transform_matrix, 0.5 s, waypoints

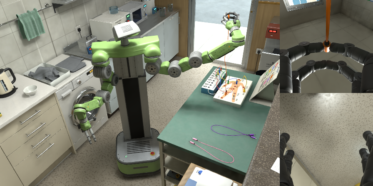R 396 -342 818, -2 3 -100, 87 48 0, 126, tips 18 -74 147, 18 74 147, -18 74 147, -18 -74 147. L 42 758 1491, -92 5 38, -5 -100 0, 7, tips 18 11 131, 18 -11 130, -18 -5 132, -18 6 132. Base. Camera 1763 71 2111, -82 0 -57, 6 99 -9
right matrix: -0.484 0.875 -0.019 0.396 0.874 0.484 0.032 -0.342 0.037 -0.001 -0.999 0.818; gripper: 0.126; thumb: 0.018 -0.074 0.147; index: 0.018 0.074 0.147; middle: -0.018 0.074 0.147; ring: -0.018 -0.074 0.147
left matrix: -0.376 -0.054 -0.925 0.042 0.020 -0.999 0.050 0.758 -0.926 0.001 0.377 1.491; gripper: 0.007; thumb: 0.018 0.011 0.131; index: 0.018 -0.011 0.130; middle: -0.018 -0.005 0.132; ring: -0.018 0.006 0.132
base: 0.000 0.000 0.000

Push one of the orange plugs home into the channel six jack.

right matrix: -0.484 0.875 -0.019 0.396 0.874 0.484 0.032 -0.341 0.037 -0.001 -0.999 0.818
left matrix: -0.376 -0.055 -0.925 0.042 0.019 -0.998 0.052 0.758 -0.926 0.002 0.377 1.491; gripper: 0.000; thumb: 0.018 0.007 0.127; index: 0.019 -0.004 0.126; middle: -0.018 0.006 0.126; ring: -0.018 -0.004 0.125
base: -0.026 -0.035 0.192
